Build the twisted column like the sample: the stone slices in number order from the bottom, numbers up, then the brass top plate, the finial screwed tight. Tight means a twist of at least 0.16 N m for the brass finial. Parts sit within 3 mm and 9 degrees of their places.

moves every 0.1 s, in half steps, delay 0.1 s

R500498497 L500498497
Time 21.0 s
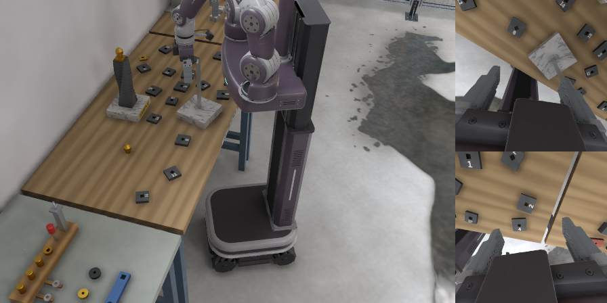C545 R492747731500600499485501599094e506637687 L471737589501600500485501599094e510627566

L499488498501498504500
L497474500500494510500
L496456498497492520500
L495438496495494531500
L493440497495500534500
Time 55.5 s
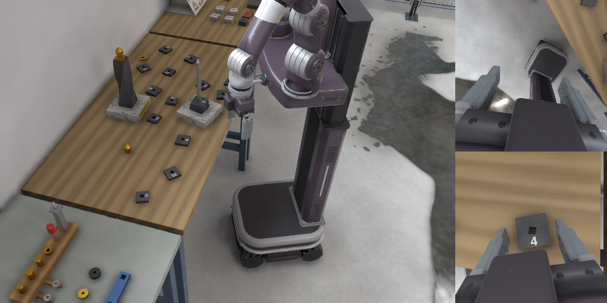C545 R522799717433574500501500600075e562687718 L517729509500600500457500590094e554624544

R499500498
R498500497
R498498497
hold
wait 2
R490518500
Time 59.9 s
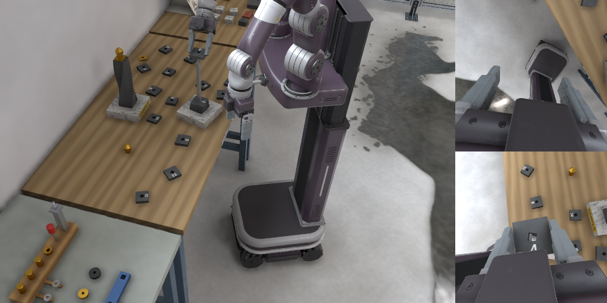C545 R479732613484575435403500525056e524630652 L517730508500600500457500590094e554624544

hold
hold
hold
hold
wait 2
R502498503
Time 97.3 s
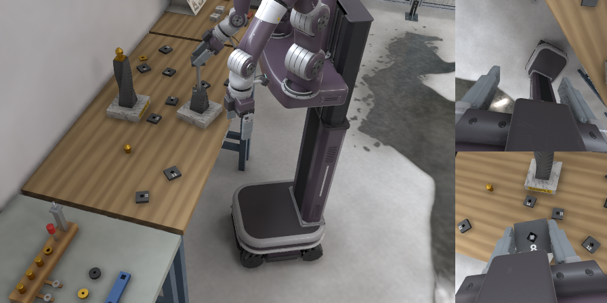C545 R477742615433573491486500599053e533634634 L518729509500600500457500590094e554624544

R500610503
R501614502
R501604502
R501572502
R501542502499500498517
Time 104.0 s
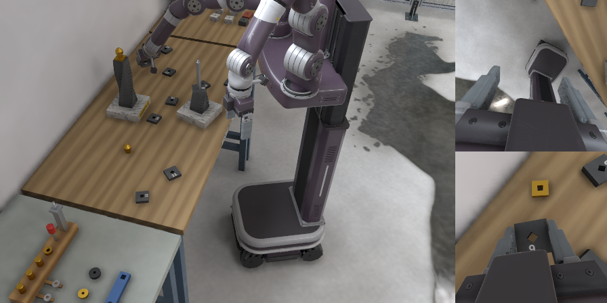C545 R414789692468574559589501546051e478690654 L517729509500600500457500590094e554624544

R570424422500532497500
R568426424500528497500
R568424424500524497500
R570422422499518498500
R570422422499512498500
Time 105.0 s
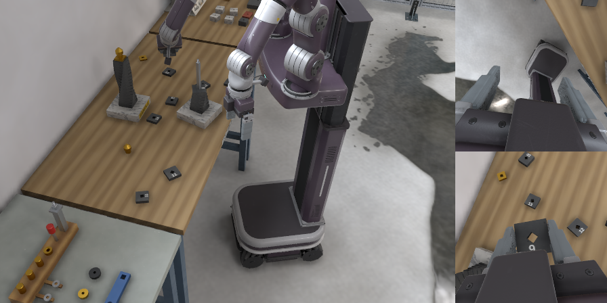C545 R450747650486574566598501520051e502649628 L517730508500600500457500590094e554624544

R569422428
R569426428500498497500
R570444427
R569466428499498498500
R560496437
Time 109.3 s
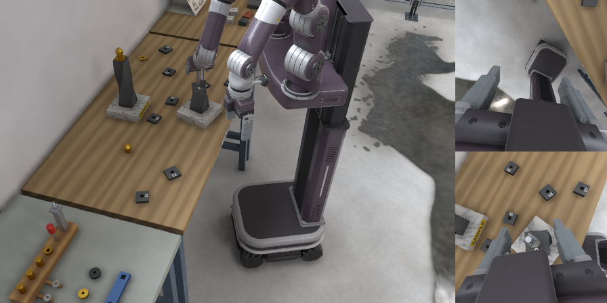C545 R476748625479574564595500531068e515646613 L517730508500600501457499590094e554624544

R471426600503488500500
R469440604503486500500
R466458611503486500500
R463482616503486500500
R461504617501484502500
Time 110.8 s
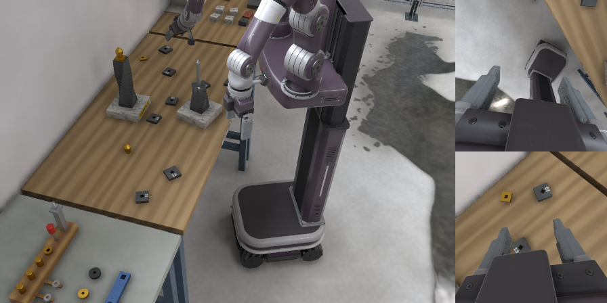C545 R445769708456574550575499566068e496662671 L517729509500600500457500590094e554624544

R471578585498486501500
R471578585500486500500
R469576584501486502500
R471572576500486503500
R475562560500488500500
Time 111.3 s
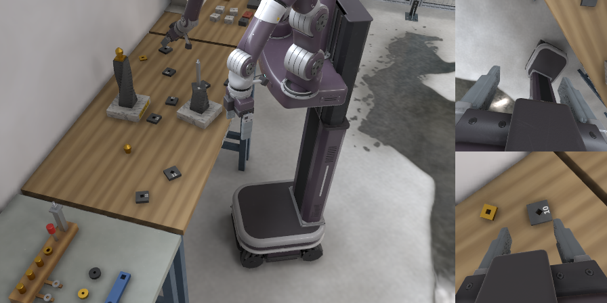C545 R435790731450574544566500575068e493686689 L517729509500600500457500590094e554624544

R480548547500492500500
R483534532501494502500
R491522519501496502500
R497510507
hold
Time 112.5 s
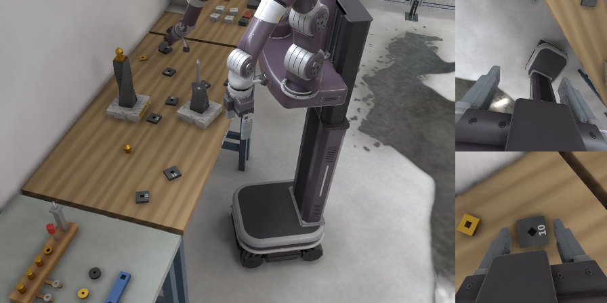C545 R431799739447574541562500579068e493698694 L517729509500600500457500590094e554624544

hold
R494514505
R487530509500498500500
R491524509
R498510504
hold
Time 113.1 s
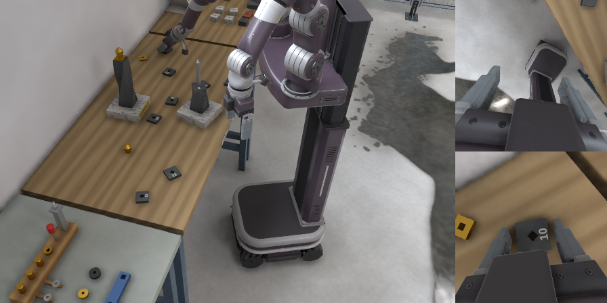C545 R429804741447575541561500579068e493705694 L517729509500600500457500590094e554624544

hold
hold
R502498499500500500473
hold
hold
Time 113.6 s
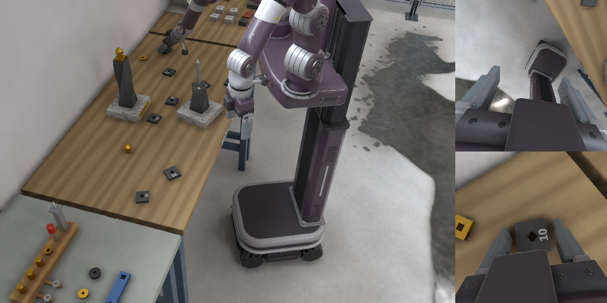C545 R429805741447575541561500579050e493705694 L517729509500600500457500590094e554624544

hold
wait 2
R502474499
R503450490498500501500
R512432459498498501500
R522422425500496500500
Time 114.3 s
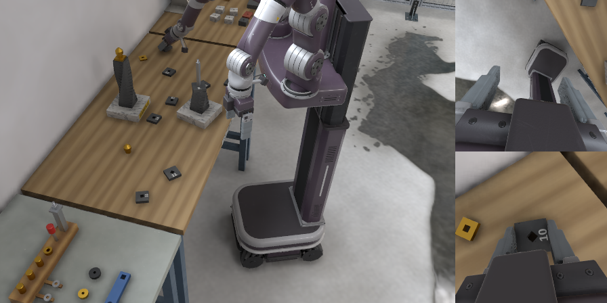C545 R429798739447574540561501579050e493695693 L517729509500600500457500590094e554624544

R528422403500496500500
R529430393500494500500e497408445 Le500500500
R529434390499494498500
R530434392499492498500
R532436391500490500500
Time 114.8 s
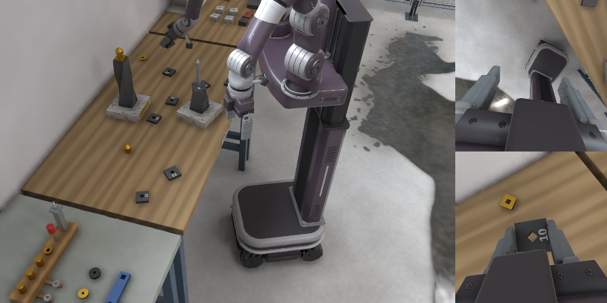C545 R437778711445574538557501582050e495669677 L517729509500600500457500590094e554624544

R533436392500486500500
R536434393499482498500
R537432391499478498500
R539432393500476500500
R541434394498472501500
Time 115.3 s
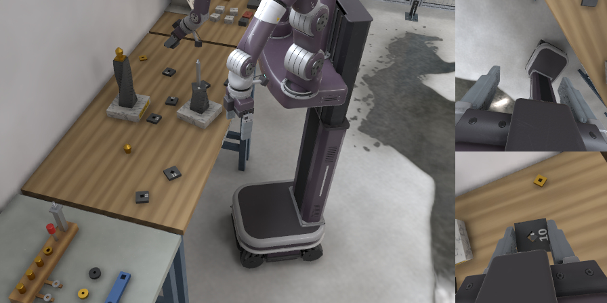C545 R447758679439574528541500591050e506649659 L517729509500600500457500590094e554624544

R544434394497466500500
R545432396499462498500
R548430396499460498500
R550430395499458498500
R550432395499458498500e582450483 Le500502500
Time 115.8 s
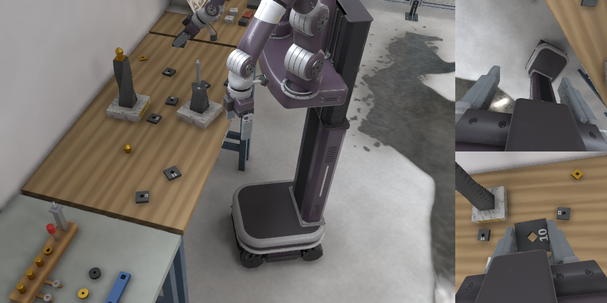C545 R460739650433574505507500600050e528633650 L517729509500600500457500590094e554624544

R551436394497458500500e582458490
R553450393497460500500e573472494
R553468395497462500500
R546498410499470498500
R534520428499480498500
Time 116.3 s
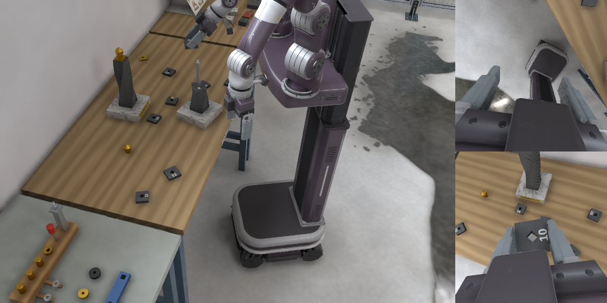C545 R472728624435574484476500597050e543626647 L517729509500600500457500590094e554624544

R522522449497486500500
R517514468498492501500
R509506486
R505500496499498498500
R503498500
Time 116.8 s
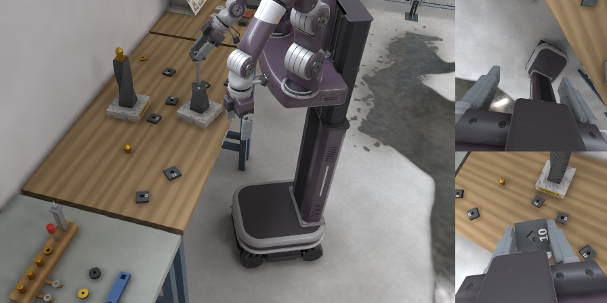C545 R477733614437574478468500595050e540627643 L517729508500600500457500590094e554624544

hold
hold
hold
hold
R501500504
hold
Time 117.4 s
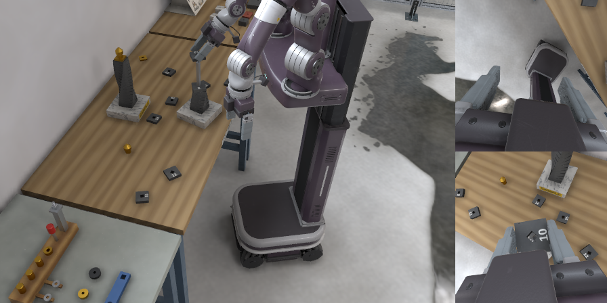C545 R477733615437575478467501595050e540628643 L517729508500600500457500590094e554624544

R501498502
hold
hold
R501506502500498503500
R501514502500496503500
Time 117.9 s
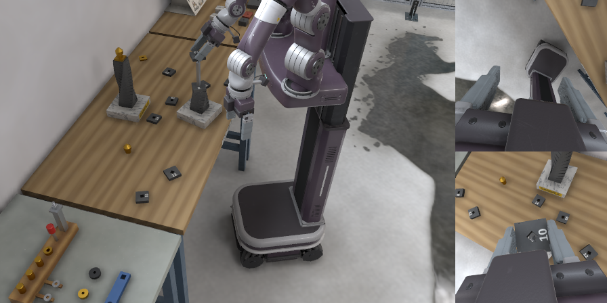C545 R477734615437574477466500594050e540628643 L517729508500600500457500590094e554624544

R501518502
R501522502
R503526500
R503534500
R503566500
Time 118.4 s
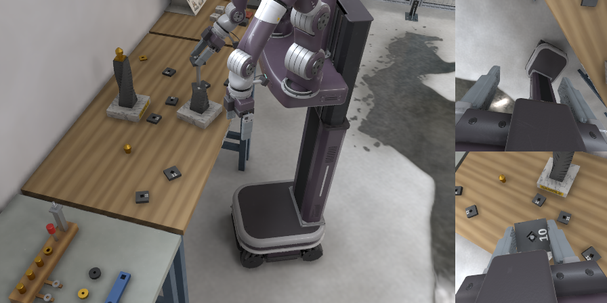C545 R477740615436574477466500594051e533632639 L517729509500600500457500590094e554624544

R500596500
R501596502
R503584500
R503560500
R501536502500500500517e471536484
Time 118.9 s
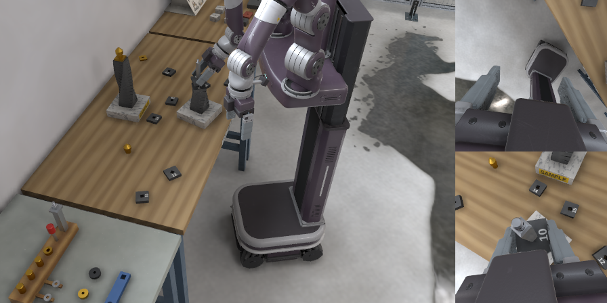C545 R477764615437574477466500594050e516652629 L517729509500600500457500590094e554624544

R503516500e484516492
Re495504496 Le500502500
hold
R502498503
hold
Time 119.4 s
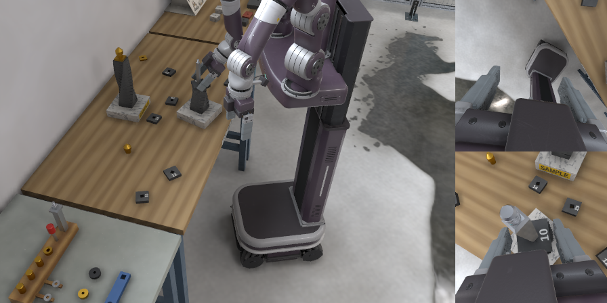C545 R477766615437574477466500594067e514654628 L517729508500600500457500590094e554624544

hold
hold
R516486508
R528470512
R515444507500502500500
R492420499500506500500
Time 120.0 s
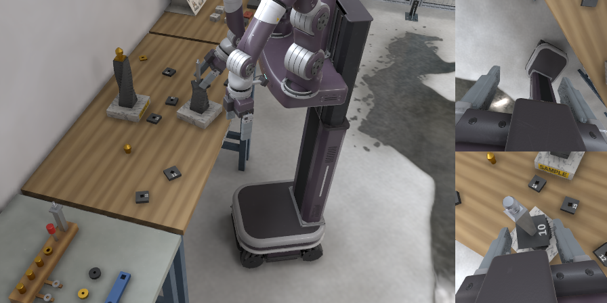C545 R481761616437574477466500594067e519647630 L517730508500600500457500590094e554624544

R456416487500510500500
R425420475500510500500
R411426463500510500500
R412438453500510500500
R425468431
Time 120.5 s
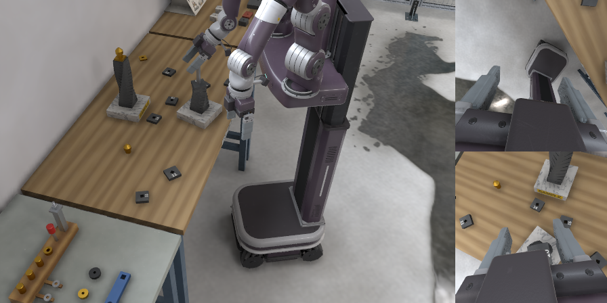C545 R464740609435574483474500597067e526634634 L517729509500600500457500590094e554624544

R443500408500498500500
R466532399500494500500
R486556399500492500500
R500568404500488503500
R509576410500486503500
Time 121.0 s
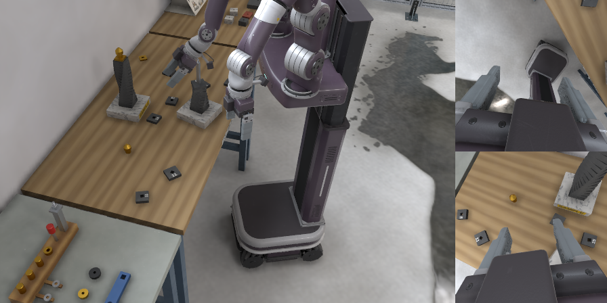C545 R452747583436575482472500596067e516646616 L517730508500600500457500590094e554624544

R514580413498486501500
R518582413498486501500
R519582414498486501500
R519582414498486501500
R521582416498486501500
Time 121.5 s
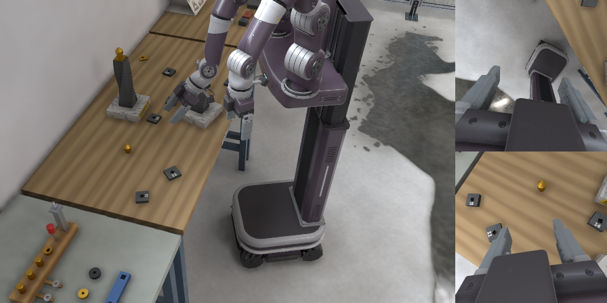C545 R456770558439575474461499592067e513668598 L517730508500600500457500590094e554624544

R519582417498486501500
R517580421497488500500
R513576426497488500500
R507562438498488501500
R502550452498490501500
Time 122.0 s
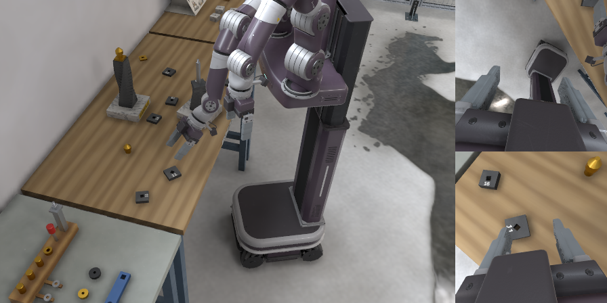C545 R459792536442575468451500587067e514693587 L517730508500600500457500590094e554624544

R498534470498492501500
R498520484
R498508494
R500502500
hold
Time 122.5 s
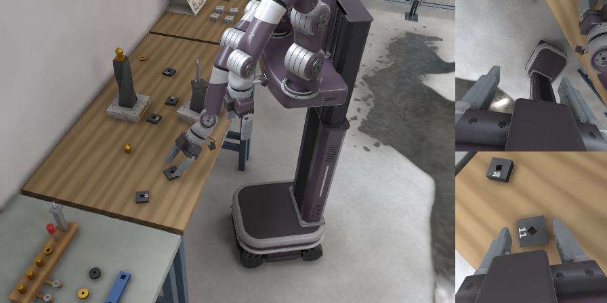C545 R459799529443575465447500585067e514701586 L517730508500600500457500590094e554624544

hold
hold
hold
hold
R501496504
hold
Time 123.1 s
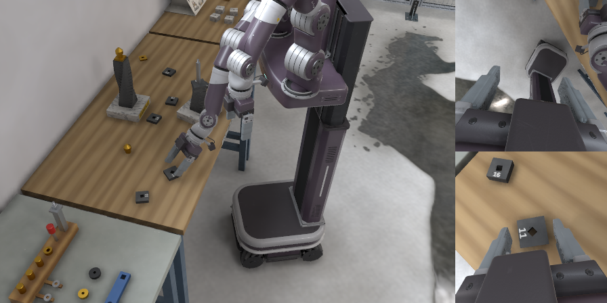C545 R459799530443574465447500585067e514701586 L517730508500600500457500590094e554624544

hold
hold
R495516496
R488530494
R490524497
R496510498
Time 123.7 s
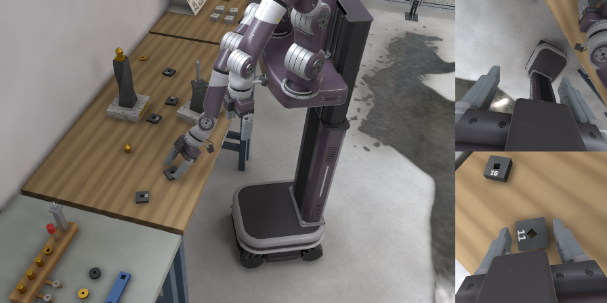C545 R457804529443575465447500585067e514707586 L517730508500600500457500590094e554624544

hold
hold
hold
R501498502498500501473
hold
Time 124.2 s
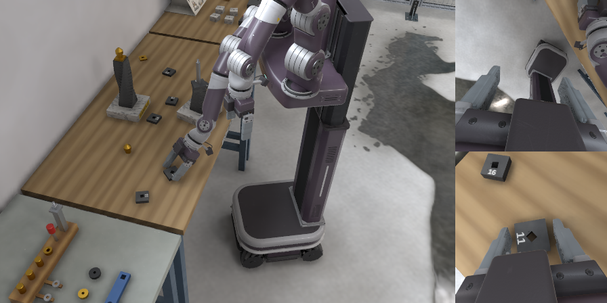C545 R456805528443574465447500585066e514708586 L517730508500600500457500590094e554624544

R501498502500500500500
R502498503
hold
hold
R502476503
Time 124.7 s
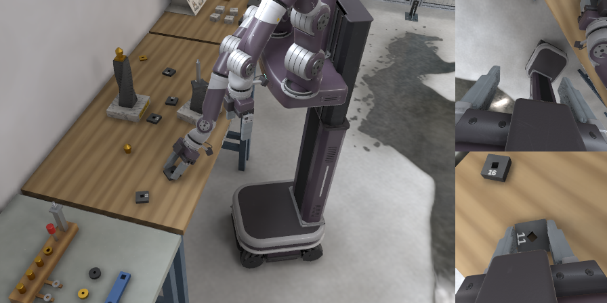C545 R456804528443574465447500585049e514708586 L517730508500600500457500590094e554624544

R503452510
R503428535500502500500
R504414564
R506410587502504499500
R507412599502506499500
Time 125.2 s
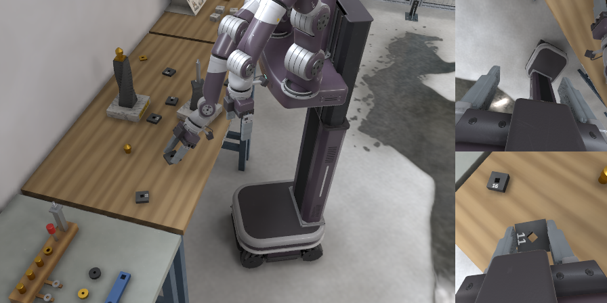C545 R457786540443574465448501585049e512684591 L517730508500600501457499590094e554624544

R505414600500506500500
R507416599502506499500
R510416596503506500500
R512416595501506502500
R516414594500506500500
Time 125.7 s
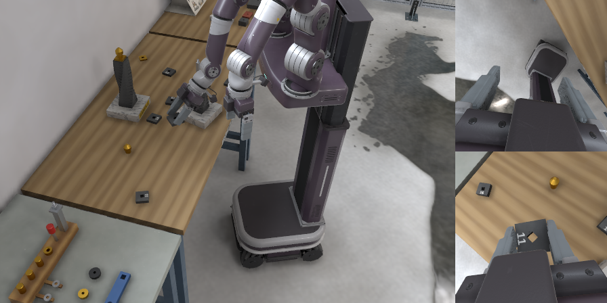C545 R459762566441574467452500588049e515657608 L517730508500600501457499590094e554624544

R522412592502506499500
R526410590
R529410588501506502500
R533412587
R535416586502506499500
